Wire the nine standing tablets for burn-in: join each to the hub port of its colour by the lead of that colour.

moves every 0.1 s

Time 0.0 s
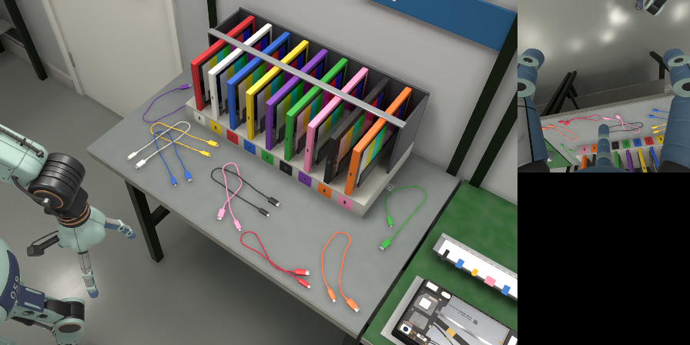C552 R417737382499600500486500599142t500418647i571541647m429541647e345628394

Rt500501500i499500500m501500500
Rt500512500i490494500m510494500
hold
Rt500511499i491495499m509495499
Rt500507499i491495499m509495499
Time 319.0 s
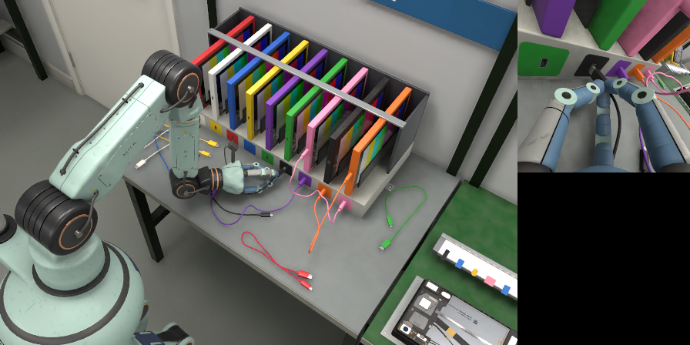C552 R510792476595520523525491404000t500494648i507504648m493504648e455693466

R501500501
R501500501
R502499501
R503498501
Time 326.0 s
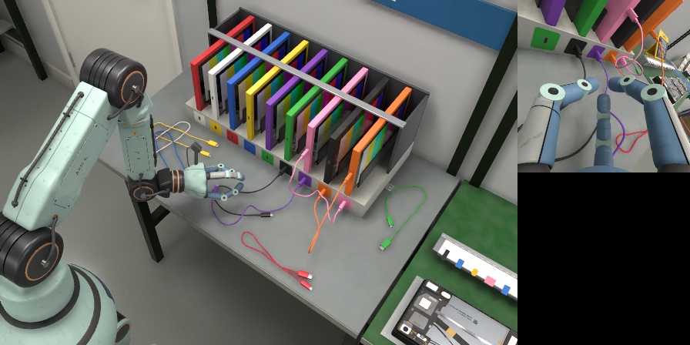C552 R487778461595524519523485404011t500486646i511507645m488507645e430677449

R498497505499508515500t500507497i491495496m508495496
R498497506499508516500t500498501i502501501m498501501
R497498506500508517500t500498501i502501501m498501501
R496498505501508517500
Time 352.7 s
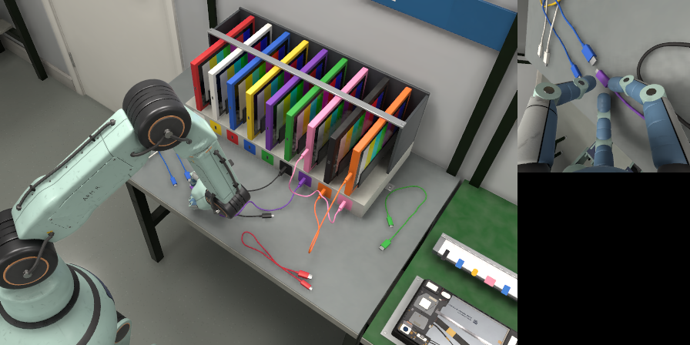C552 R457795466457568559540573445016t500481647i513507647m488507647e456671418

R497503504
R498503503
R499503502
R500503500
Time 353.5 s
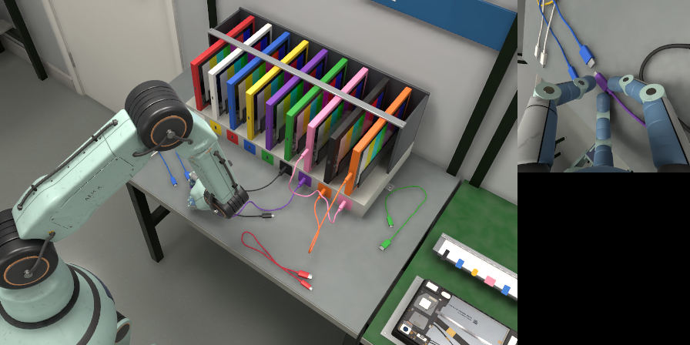C552 R456798467457568559540573445016t500481647i513506646m488506646e456673419

R500504500
R500500500
R500499501
hold
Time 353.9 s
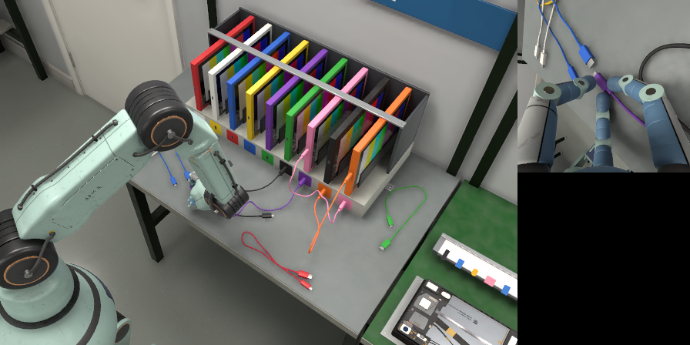C552 R456798467457568559540573445015t500481647i513506646m488506646e456673419

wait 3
R500501500t500505500i496499500m504499500
R501502499
Rt500505500i496499500
R501502499t500505500i500502500m500502500
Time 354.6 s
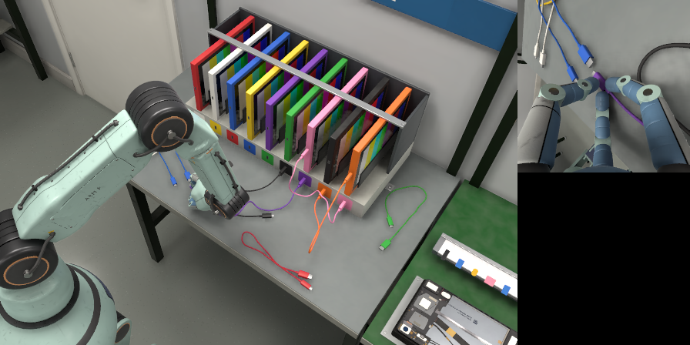C552 R457798467457568559540573445009t500485647i511504647m489504647e457673419

Rt500505500
R500502500t500505500
Rt500505500
Rt500505500
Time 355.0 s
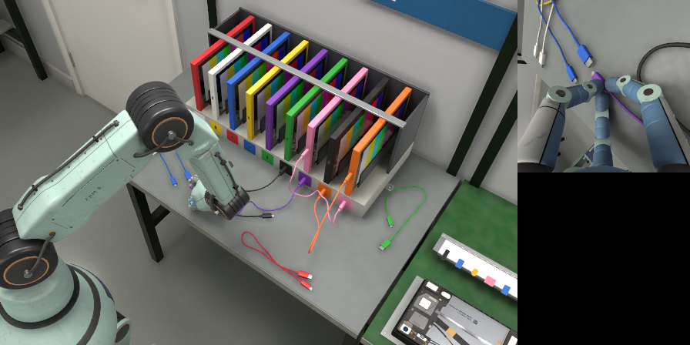C552 R457798467457568559540573445005t500491647i511504646m489504646e457674419

Rt500505500
Rt500505500
Rt500502499i499502500m501502500
R501502499t500507496i492498497m508498497
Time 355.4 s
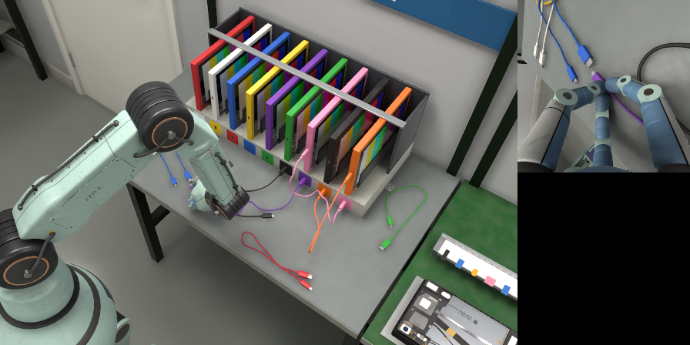C552 R457798467457568559540573445003t500495647i511504646m489504646e457674419

R501502498
hold
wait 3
R500501500
R500499500
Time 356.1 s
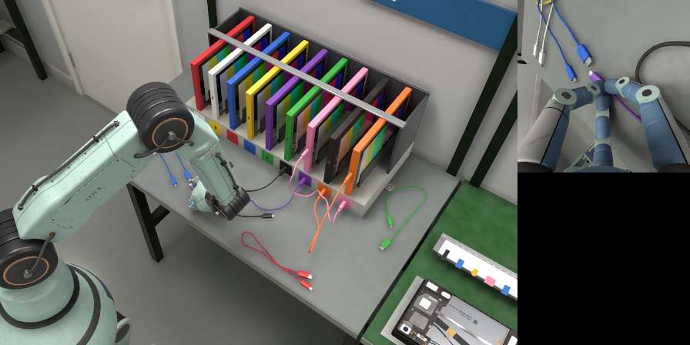C552 R457798466457568560540573445000t500495647i509504645m491504646e457674419

R500496500
R500492500
R500487500t500506497i495496497m506497497
R500483500t500507496i494496496m507496496
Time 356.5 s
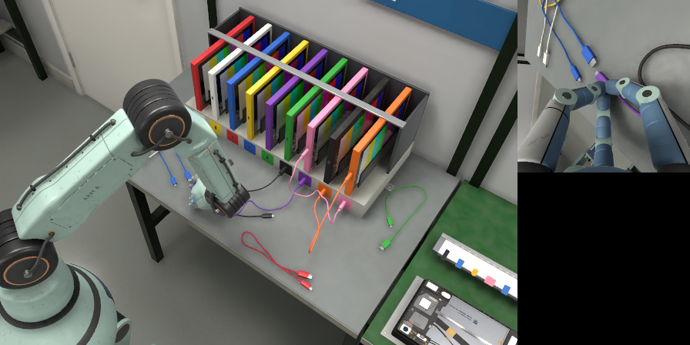C552 R457795466457568559540573445000t500496646i508505645m492505645e456671418

R500482500i492495496m508495496
R500489500t500508495i491495495m509495495
R500496500t500509495i491494494m510494494
Rt500510494i490493493m511494493
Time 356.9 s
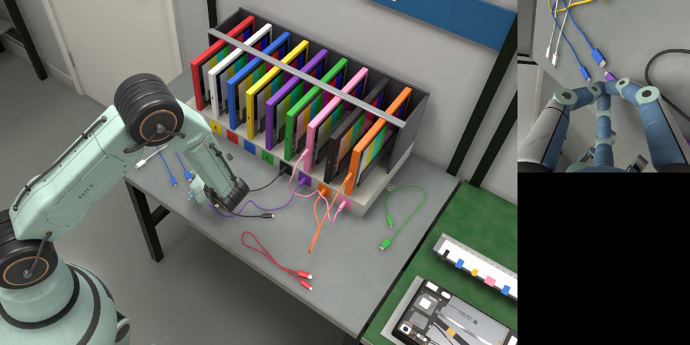C552 R457790466457568559540573445000t500496646i507505645m492505645e453667417

Rt500508496i492495495m508495495
R500501499t500504498i497498498m503498498
R502504496t500500498i500499499m501500499
R505508493t500493500i503502501m497502501
R506510491t500489500i505503501m495503501
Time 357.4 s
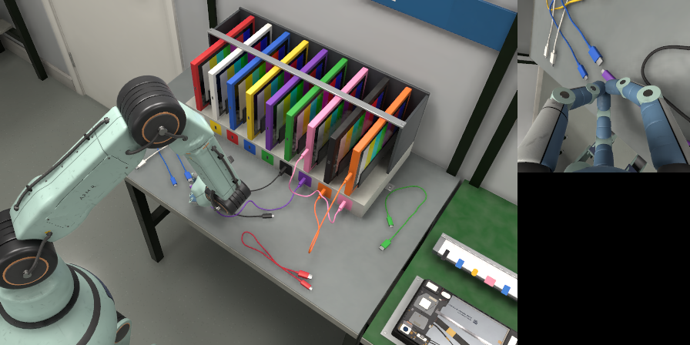C552 R458792465457568559540573445002t500494646i509505645m491505645e455668416

R506510491i505503502
R504507494i503502501m497502501
hold
R500500500i500499500m500499500
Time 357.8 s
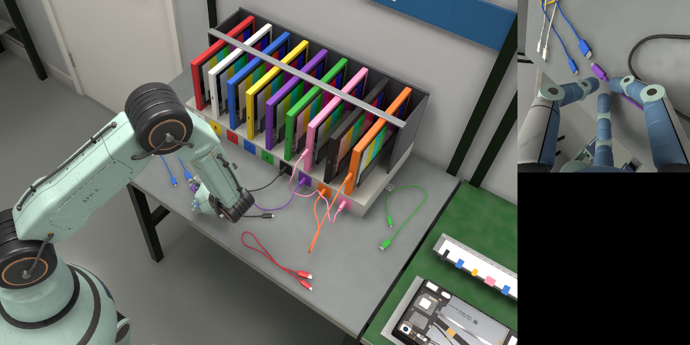C552 R460795462457568559540573445014t500485646i513508647m487508647e457671415

Rm500499500
Rt500496500
hold
hold
hold
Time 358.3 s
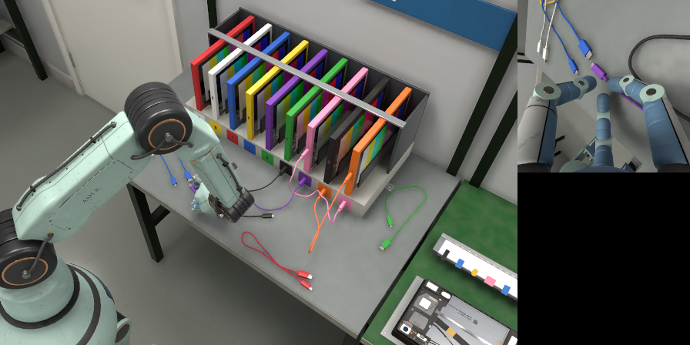C552 R460794462457568559540573445016t500481646i513507646m487507647e457671415

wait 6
R499500501
R498500503500499500500
R498501505500498500500
R498501506500497500500
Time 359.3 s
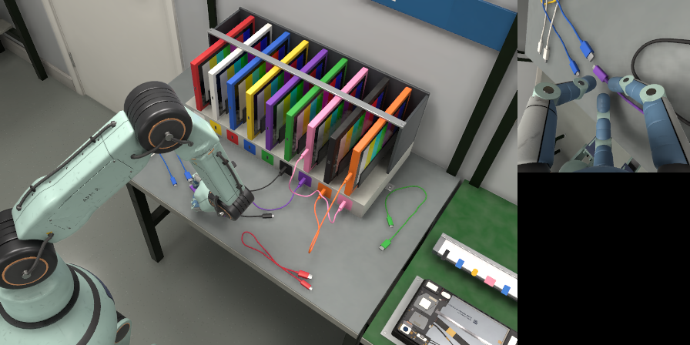C552 R459795464456568559541573446016t500481646i513507646m487507647e457671416

R497501506
R497501505500498500500
R497501504
R497502504
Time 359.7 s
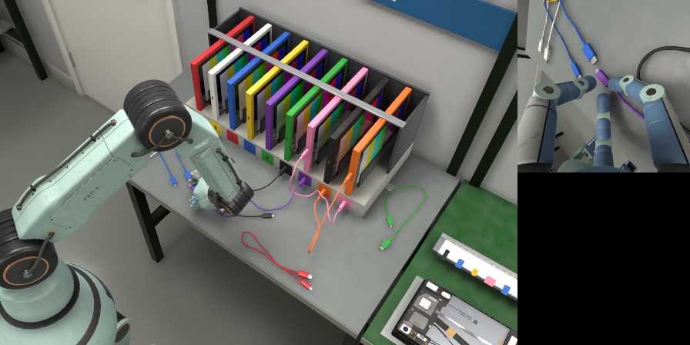C552 R458795466455568557542573447016t500481646i513507646m487507647e456672418

R496503504
R497503503
R498503503
R499503502
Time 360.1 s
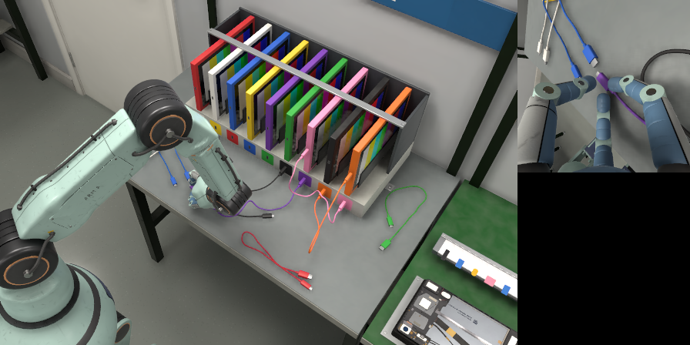C552 R456796467455568557542573447016t500481646i513507646m487507647e456672419

R500503500
R501503500
R501503500
R500502500
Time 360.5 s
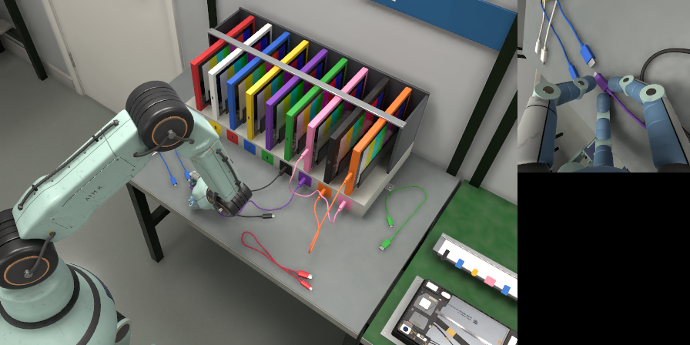C552 R457798467455568557542573447016t500481646i513507646m487506646e457674419

R500502500
R500503500
R499504500
R500500500
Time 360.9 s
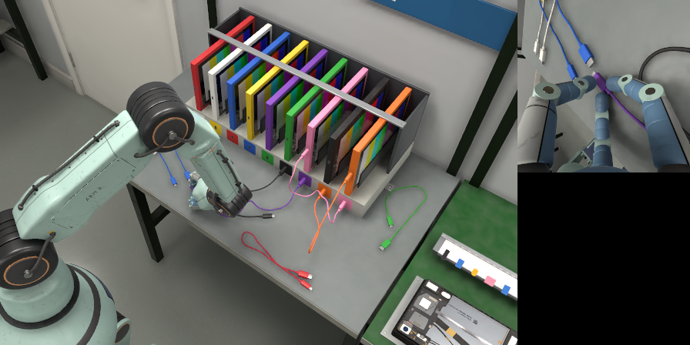C552 R457798467455568558542573447015t500481646i513505646m487504646e457674419

Ri500503501m500503501
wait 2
Ri500501500
hold
Rt500503500i497499500m503500500
R499501500t500504500i496499500m504499500
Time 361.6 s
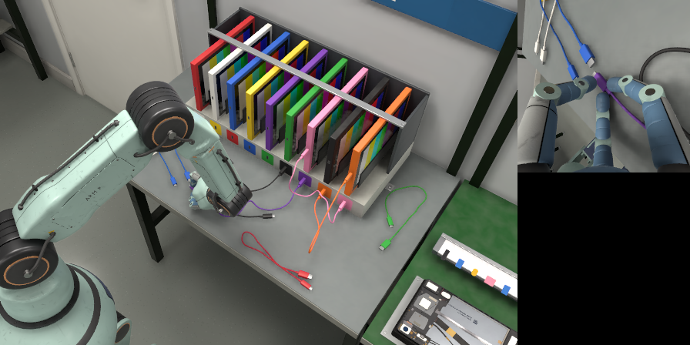C552 R457798467455568557542573447013t500482646i512506646m488505646e457674419

Rt500504500m504499500
R500501500t500504500i500501500m502500500
Rt500504500m500502500
R500502500t500504500
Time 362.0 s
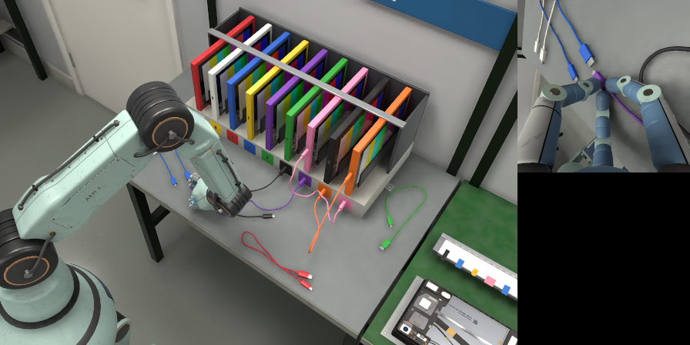C552 R457798467455568557542573447008t500487646i511505646m490504646e457674419

Rt500504500
R500502500t500504501
R500502500499500500500t500504501
Rt500505500
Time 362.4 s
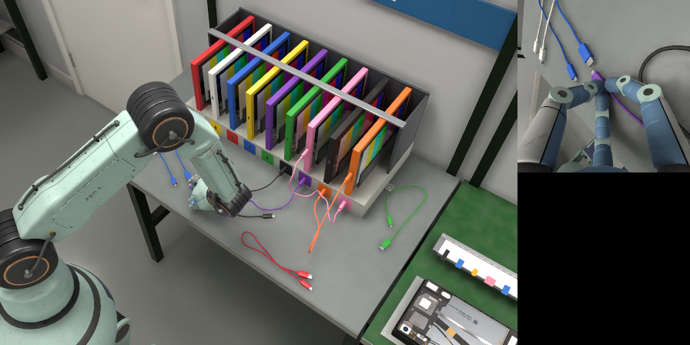C552 R457798467455568557542573446004t500492647i511504646m490503646e457674419

Rt500506500
Rt500506499
R501501499t500505498i496500499m504500499
Rt500507496i492498497m508498497
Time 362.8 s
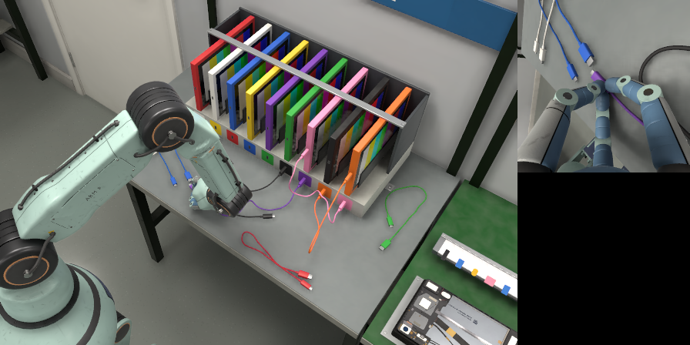C552 R457798467455568557542573446002t500495648i510504646m490504646e457674419

R501502499m508497497
Rt500507496
hold
hold
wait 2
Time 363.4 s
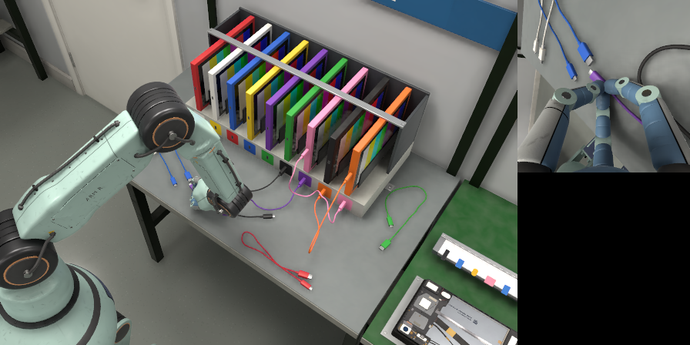C552 R457798467454568557542573446000t500494647i508504645m492503646e457674419

R500499500
R500496500
R500491500
R500487500i495496497
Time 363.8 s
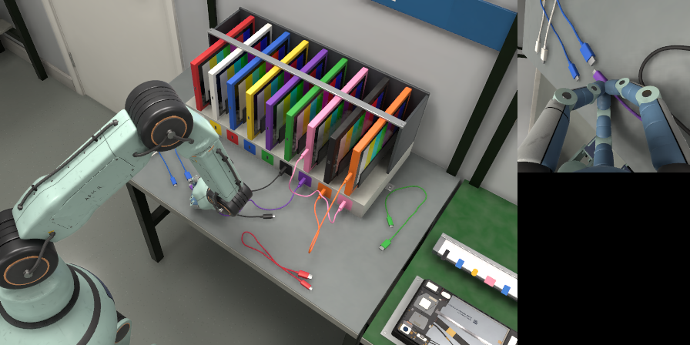C552 R457796467455569557542573446000t500495647i508505645m492504646e456672419

R500483500t500508496i494496497m507496496
R500482500t500509495i492495496m508495495
R500488500i491495495m509494494
Rt500510494i490494494m510494493
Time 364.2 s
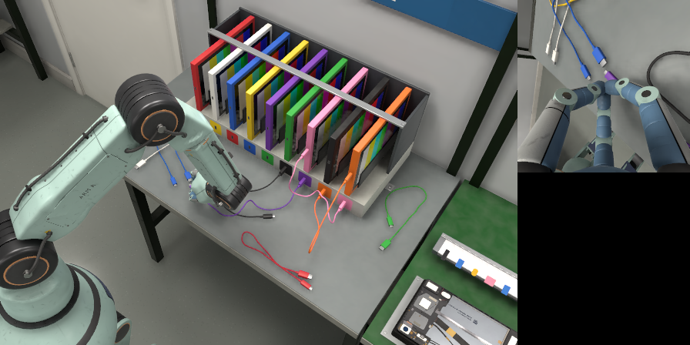C552 R457790466455569557542573446000t500496647i507505645m493505645e453667417

Rt500511494m511493493
Rt500505497i497498498m504497498
R501501500t500503498i499499499m501499499
R503505496t500499499i501500500m499500500
R505509492t500494500i503502501m497502501
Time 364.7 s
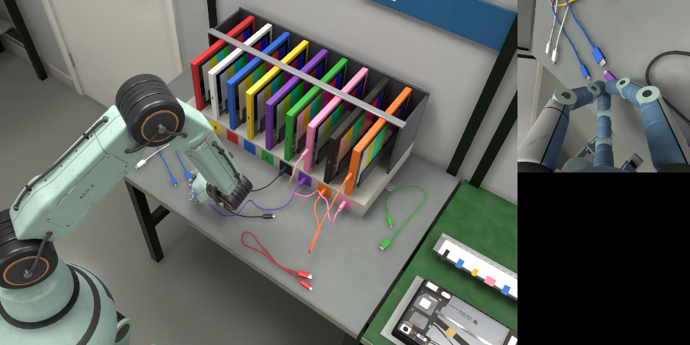C552 R458791466455569557542573446000t500495647i508505645m492505646e454668417

R507510491t500490500i505503501m495503501
R507510492
R504506495
Ri501500500m499500500
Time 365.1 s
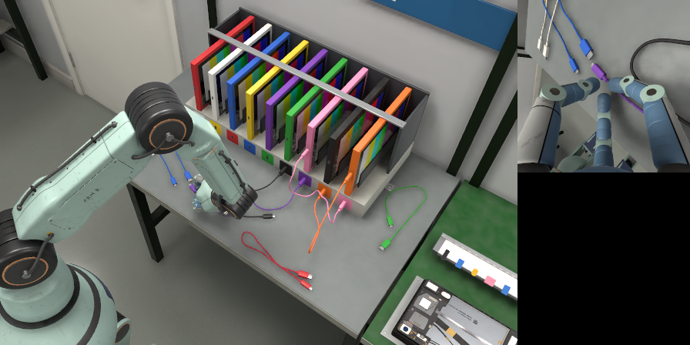C552 R460794463454568557542573446013t500485647i513508646m487508647e457671416

hold
hold
R499501501
R498501503
R497501504500499500500
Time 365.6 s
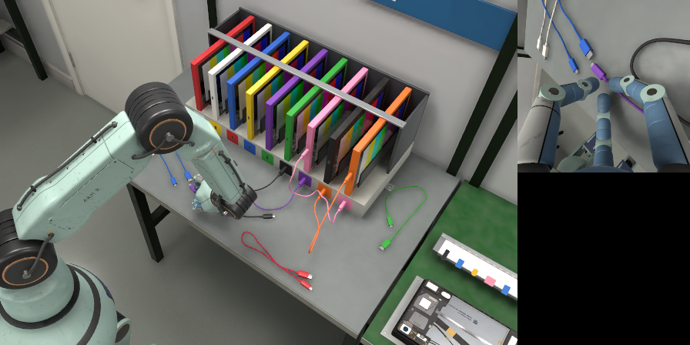C552 R460795463455569557542573446014t500485647i513508646m487508647e457671416

R497500505
R496500505
R496501504500499500500
R497501504
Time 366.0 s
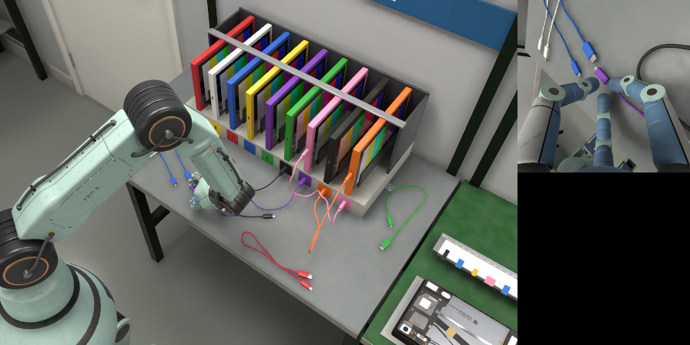C552 R458795465454569556543573447014t500485647i513508646m487508647e456672418

R497502504
R496502504
R496502504
R498503504
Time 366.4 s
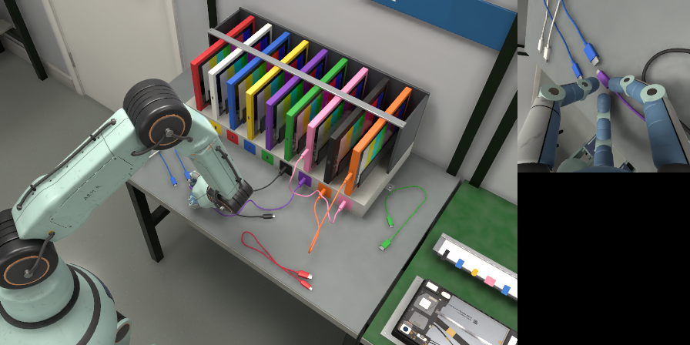C552 R456796467454569556543573447014t500485647i513508646m487508647e456672419

R499504502
R500503501
R500503500
R500503500
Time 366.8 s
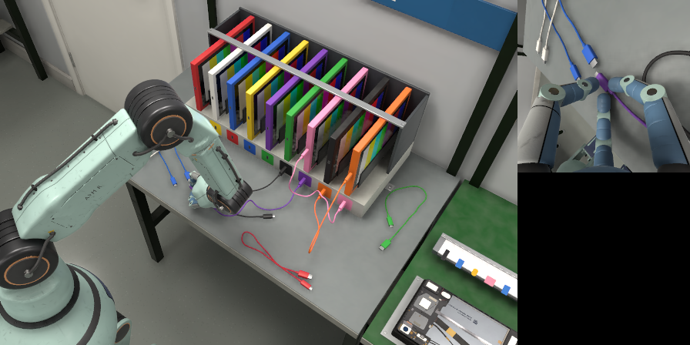C552 R456797468454569556543573447014t500485647i513508646m487508647e456673420

R500502500
R500502500
R500503500
R499504500i500500501
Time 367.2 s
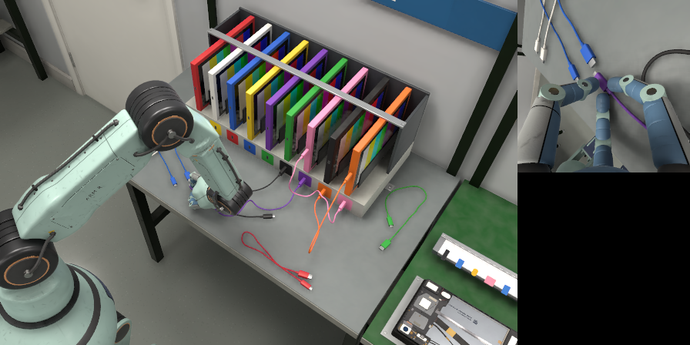C552 R456798467454569556543573447013t500485647i513506646m487506646e457674420

R500500500i500501501
Rm500503501
Ri500502501m500503501
Rm500502501
Ri500502501
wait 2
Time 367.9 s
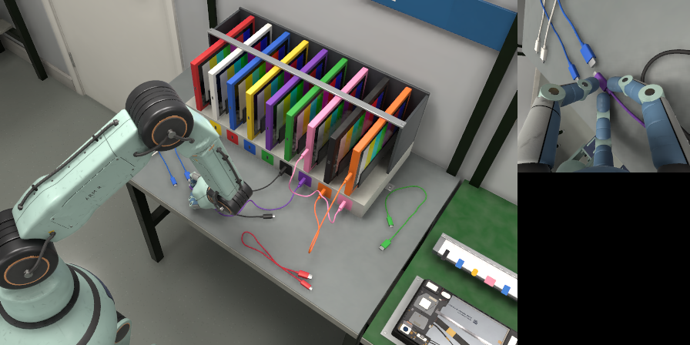C552 R456798467454569556543573447012t500485647i512506647m488506646e457674420

R500502500501500500500i500503500m500503501
R500503499
Ri501503500
R500503500m499504501
Ri501504501m499505501
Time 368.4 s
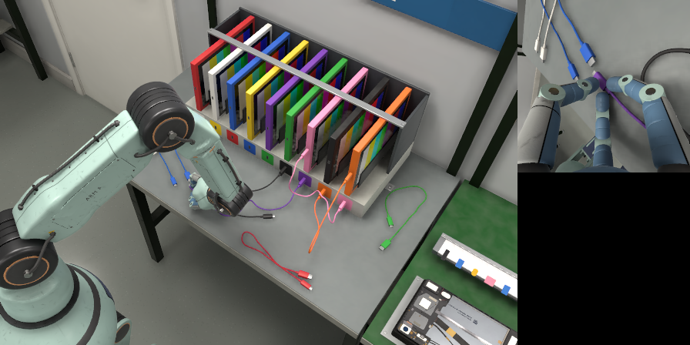C552 R456798467453568557543573448011t500485647i513505646m488505646e457674420

Ri501505501
Ri491497499m509498499
Ri491499500m509499500
Ri490500500m510501500
Ri490501499m511501499
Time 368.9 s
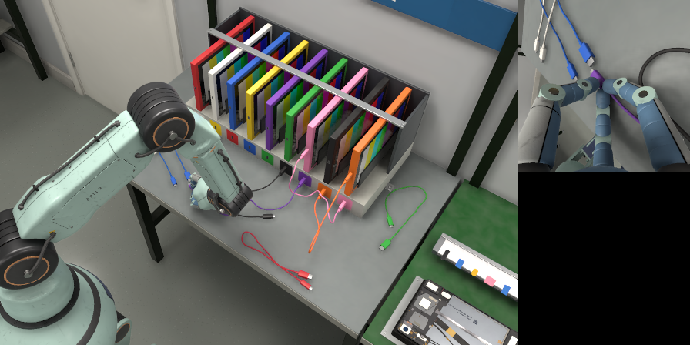C552 R457798467454568557543573448004t500485647i507503647m494503647e457674420

Ri488501497m512501497
Ri487501496m512502495
hold
hold
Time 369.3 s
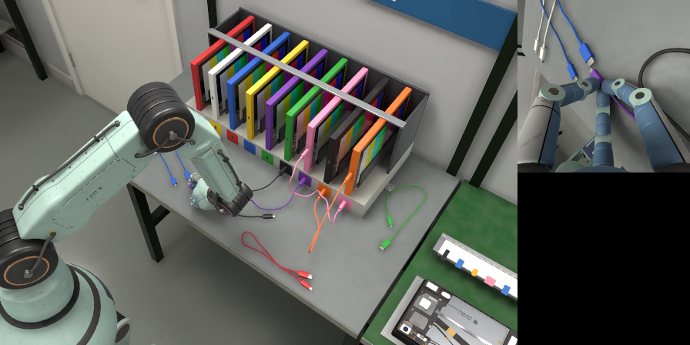C552 R457798467454568557543573448002t500485646i506502648m494502647e457674420

Ri503503499m497504499
Ri506506500m494506500
Ri506507500m494507500
Ri504506499m497507499
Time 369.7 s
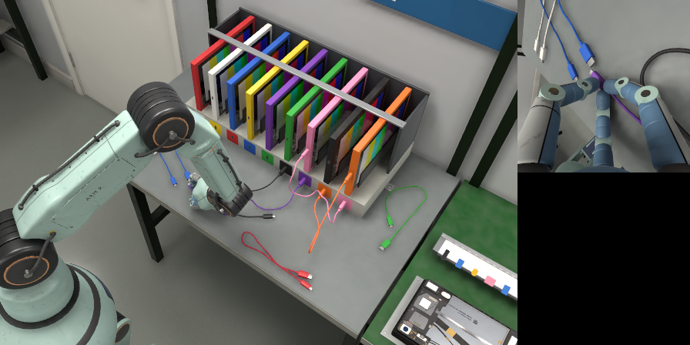C552 R456798467454568557543573448006t500485646i508504645m492504645e457674420

Ri501505499m500506500
Ri498504500m503504501
Ri494501501m507501501
Ri491499500m510500500
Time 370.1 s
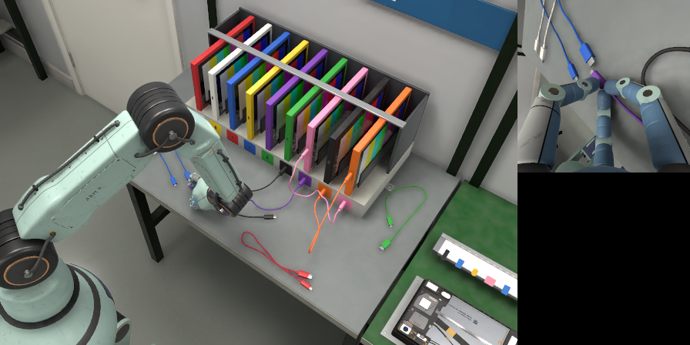C552 R456798467454568557543573448005t500485647i507505645m493504646e457674420

Rm509499499
hold
hold
hold
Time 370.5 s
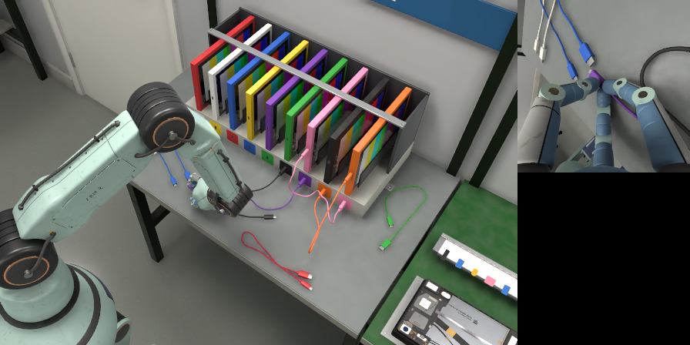C552 R457798467454568557543573448003t500485647i507503647m495503647e457674420

Ri498500498m499501498
Ri497500497m497503499
Ri497500496m495504499
Ri498500499m498504499
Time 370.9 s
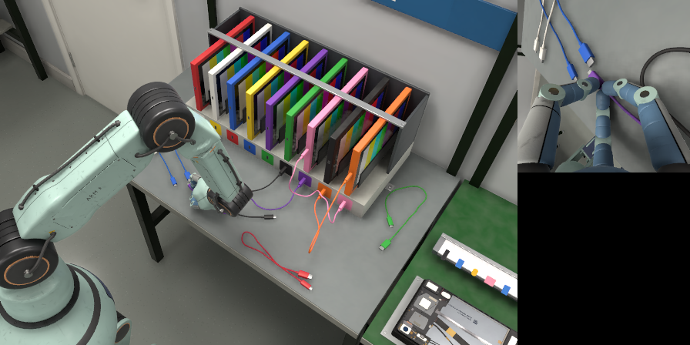C552 R457798467454568557543573448004t500485646i506503644m492503645e457675420

Ri499500500m500504499
Ri500500501m504503501
Ri500499501m508502500
Ri499499501m511501499
